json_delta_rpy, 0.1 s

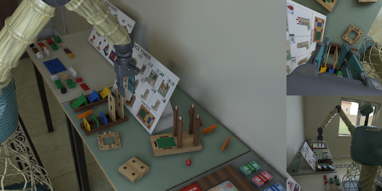R 648 -159 232, 0 -1 -100, -100 -9 0, 34. Base. Camera 216 -1400 1140, 31 75 -58, 92 -39 -2

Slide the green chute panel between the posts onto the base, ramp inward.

{"arm": {"position": {"x": -0.5, "y": 0.2, "z": -0.5}}}
